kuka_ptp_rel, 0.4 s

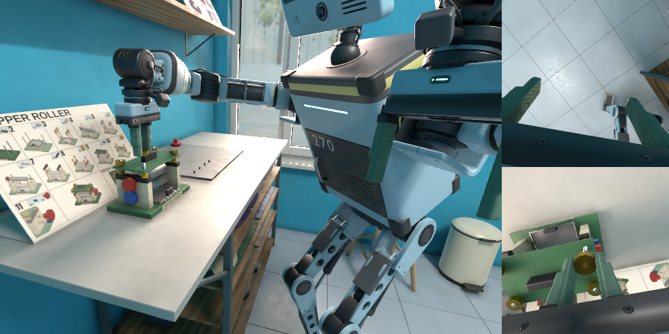R joints 122 26 -81 74 -91 101 -92, 606 -165 181, 0 0 -100, 64 77 0, 26. L joints 142 85 -79 132 103 -109 48, 350 394 267, 19 8 -98, 1 -100 -8, 110. Torso joints 381. Base. Camera 633 557 370, -40 -86 -32, -91 41 4

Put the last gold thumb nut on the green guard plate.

R: PTP_REL {A1 -1.43, A2 0.08, A3 -0.58, A4 0.34, A5 -0.92, A6 -1.26, A7 -0.17}
R: GRIP(0.0)
